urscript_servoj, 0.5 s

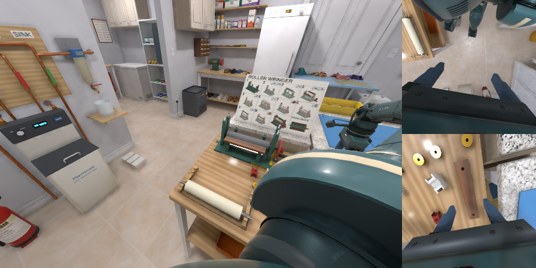R joints 37 113 -93 54 -38 64 -95, 57 -792 97, 0 -1 -100, 38 -93 1, 64. L joints 153 38 -101 113 -34 98 -106, 260 124 418, 0 0 -100, 0 100 0, 110. Torso joints 384. Base. Head -39 34. Camera 98 -55 510, 64 -51 -57, -62 -78 0
servoj([0.6449, 1.9746, -1.6302, 0.9367, -0.6680, 1.1125, -1.6590]) # right
rq_move(106) # right
servoj([2.6757, 0.6634, -1.7654, 1.9690, -0.5859, 1.7147, -1.8493]) # left
rq_move(0) # left
set_torso([0.384])
set_base([0.000, 0.000, 0.0000])
set_head([-0.6741, 0.6015])

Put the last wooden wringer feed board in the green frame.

servoj([0.7339, 1.8448, -1.8398, 0.8616, -0.5602, 1.0107, -1.7210]) # right
set_base([0.000, 0.000, -0.0004])
